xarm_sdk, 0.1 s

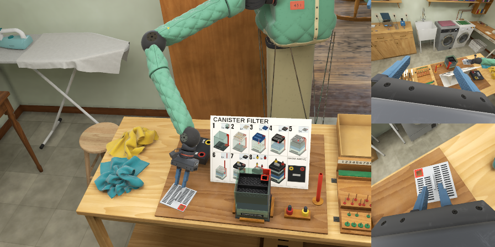R 802 -690 67, 51 -33 -79, -54 -84 0, 26. L 666 132 705, 75 -51 -43, -61 -78 -14, 110. Base. Camera 1973 -524 1394, -76 -6 -64, 3 99 -14
right.set_servo_cartesian([801.9, -690.5, 67.2, -179.9, -37.6, -33.0])
right.set_gripper_position(198)
left.set_servo_cartesian([665.7, 132.2, 704.8, -161.4, -63.2, -55.0])
left.set_gripper_position(850)
base.move(0.0, 0.0, 0.0)

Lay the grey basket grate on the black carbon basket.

right.set_servo_cartesian([804.6, -693.2, 63.7, -180.0, -37.7, -32.9])
left.set_servo_cartesian([665.9, 132.5, 704.7, -161.5, -63.2, -54.9])
base.move(0.0, 0.1, 0.0)
